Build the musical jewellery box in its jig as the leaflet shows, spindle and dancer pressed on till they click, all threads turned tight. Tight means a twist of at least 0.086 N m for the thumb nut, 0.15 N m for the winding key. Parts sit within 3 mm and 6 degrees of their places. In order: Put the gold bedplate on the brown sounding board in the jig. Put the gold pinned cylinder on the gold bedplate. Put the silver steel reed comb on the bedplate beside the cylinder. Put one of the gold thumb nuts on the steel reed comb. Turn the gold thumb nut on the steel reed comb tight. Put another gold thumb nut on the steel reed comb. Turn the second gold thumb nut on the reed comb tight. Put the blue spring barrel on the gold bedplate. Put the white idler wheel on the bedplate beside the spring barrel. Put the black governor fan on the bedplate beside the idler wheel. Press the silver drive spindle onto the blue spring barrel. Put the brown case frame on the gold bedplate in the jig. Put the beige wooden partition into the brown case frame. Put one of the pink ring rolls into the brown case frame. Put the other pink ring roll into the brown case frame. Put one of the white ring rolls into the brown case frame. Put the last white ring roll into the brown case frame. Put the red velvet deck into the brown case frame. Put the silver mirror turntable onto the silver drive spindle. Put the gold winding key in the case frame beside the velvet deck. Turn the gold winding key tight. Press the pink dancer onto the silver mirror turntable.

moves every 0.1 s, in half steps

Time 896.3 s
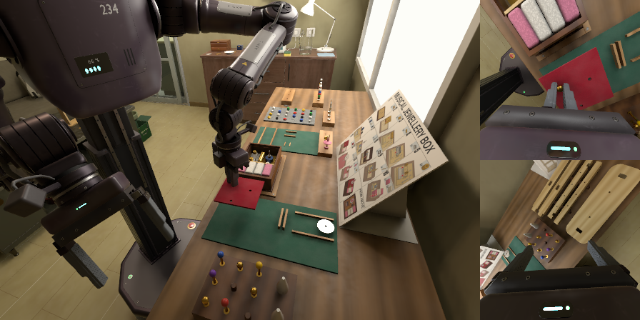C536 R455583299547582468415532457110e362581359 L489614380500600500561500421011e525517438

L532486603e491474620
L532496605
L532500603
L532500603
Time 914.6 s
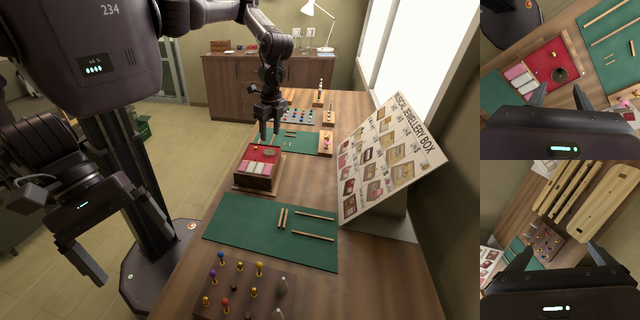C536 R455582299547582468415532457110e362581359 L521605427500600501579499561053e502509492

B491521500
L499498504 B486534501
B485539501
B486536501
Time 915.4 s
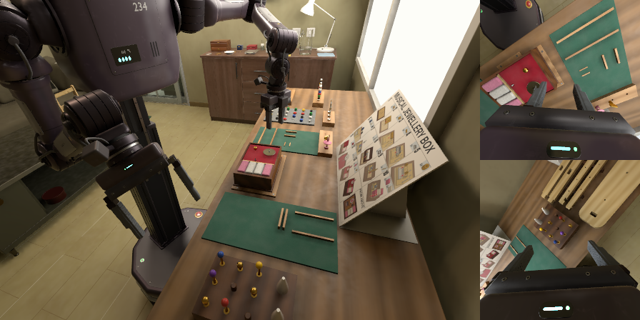C536 R462583319547583468415532457110e370581380 L528604446500600501579499561053e510509512

hold
hold
hold
hold
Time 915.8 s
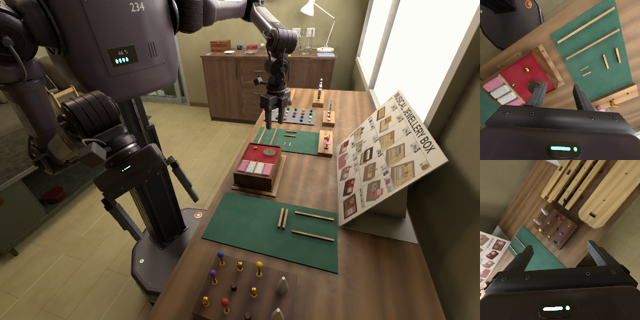C536 R462582319547582468415531457110e369581378 L528605446500600500579500561053e509509512

hold
hold
hold
L507500502500508500463
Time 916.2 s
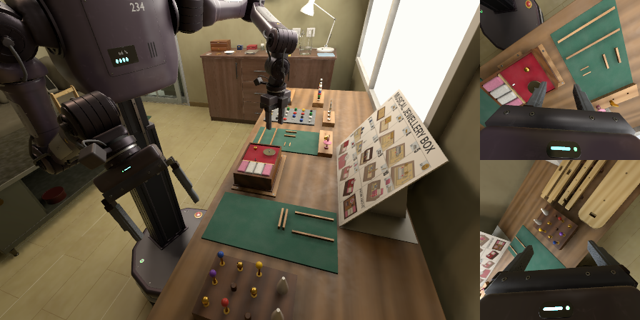C536 R462583319547583468415532457110e369581378 L528605446500600500580500560053e509509512

L519502506500518500500
L537504508500534500500
L554506511500548500500
L572508513500562500500
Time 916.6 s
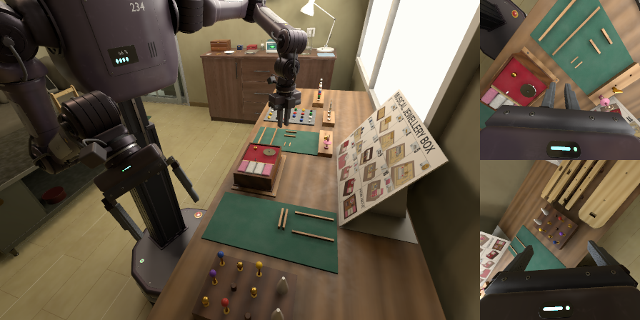C536 R462582319547582468415531457110e369581378 L536606448500600500592500540018e510509511

L581510514500570500500
L584510516500574500500
L584510516500574500500
L582510516499574498500
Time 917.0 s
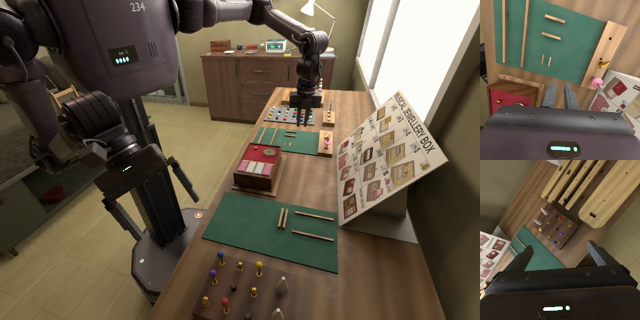C536 R462582319547582468415531457110e369581378 L555608451499600500599501486016e515511506

L582508516499574498500
L584508516499574498500
L584510516501574497500e536506450
L575514514502572499500
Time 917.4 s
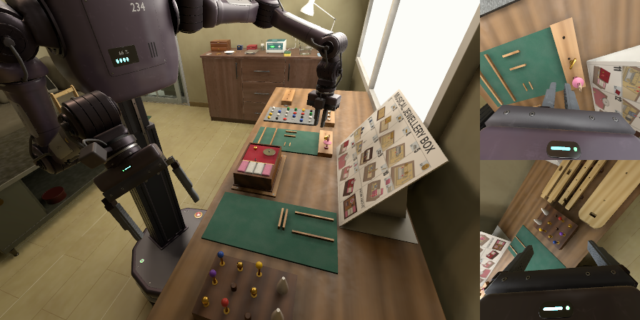C536 R462582319547582468415531457110e369581378 L576612456500600500572501430016e521513497

L565520511499566498500
L544538510499542498500
L523548507501518497500
L508540504
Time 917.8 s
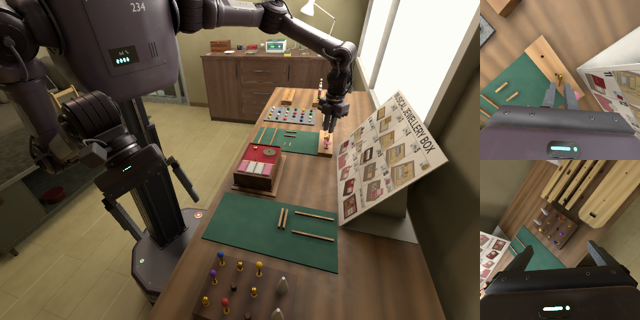C536 R462582319547583468415531457110e369581378 L585621457500600500551500414016e526517487

L499522503
L496508499
L496502499
hold
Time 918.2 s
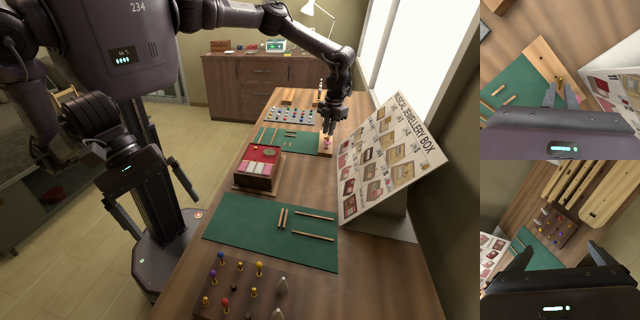C536 R462582319547582468415531457110e369581378 L585623457500600500551500414016e526518486

hold
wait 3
L499496503
hold
hold
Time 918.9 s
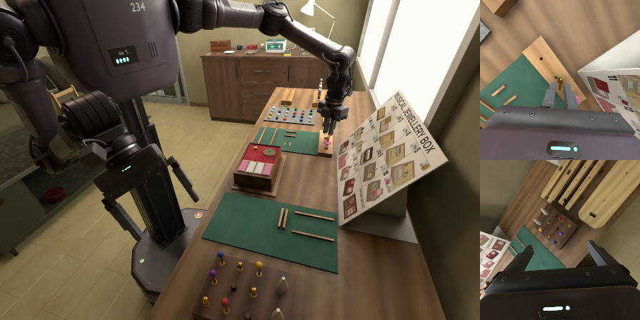C536 R462582319547583468415531457110e369581378 L585623458500600500551500414016e526518486

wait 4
L496504499
L496512499
L497520499
L497522499498502501500
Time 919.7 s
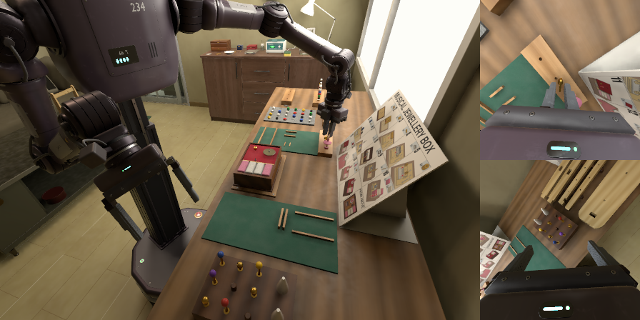C536 R462582319547582468415531457110e369581378 L585625458500600500551500414016e526519485

L497518499
L498510501500500500500
hold
hold
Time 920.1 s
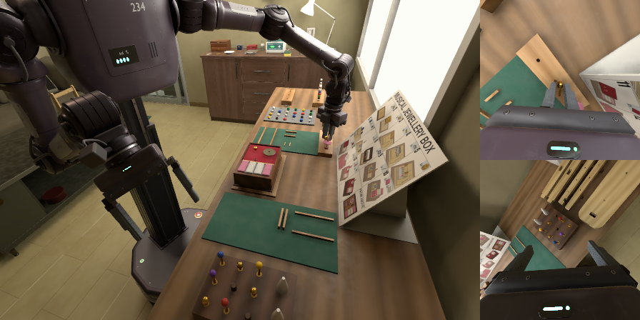C536 R462582319547583468415531457110e369581378 L585629457500600500550500414016e526521483

L498498501500500500484
hold
L496498499
hold
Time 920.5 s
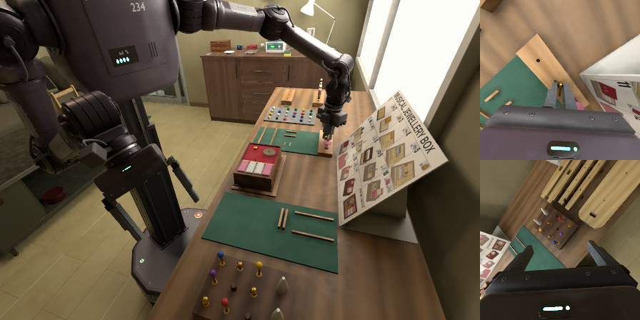C536 R462582319547583468415531457110e369581378 L585629457499600500550500414004e527521483

hold
hold
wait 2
L497482499
L495462498
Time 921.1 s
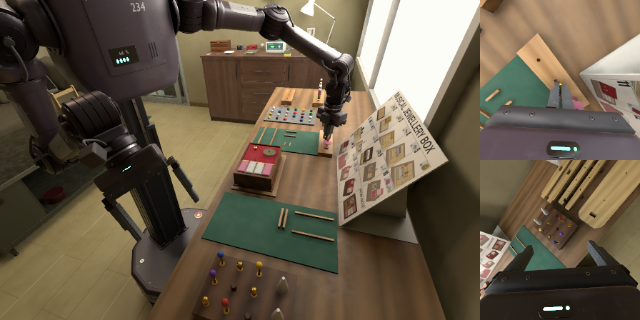C536 R462582319547583468415531457110e369581378 L585628457499600500550500414003e526521484

L485438493
L470424487500496500500
L452434478500472500500
L439456470500448500500
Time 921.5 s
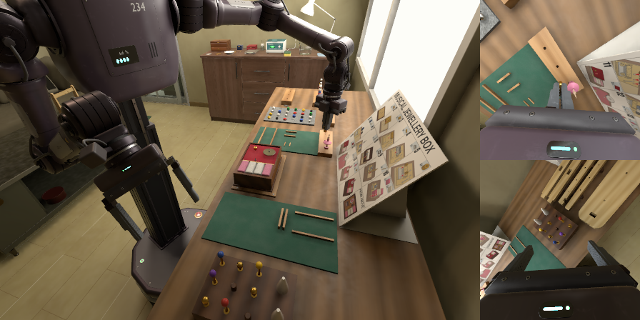C536 R462582319547582468415531457110e369581378 L579614454500600500558500419003e523515493

L423478461500438500500
L412492454500436500500
L406498454501436502500
L406498454501438502500
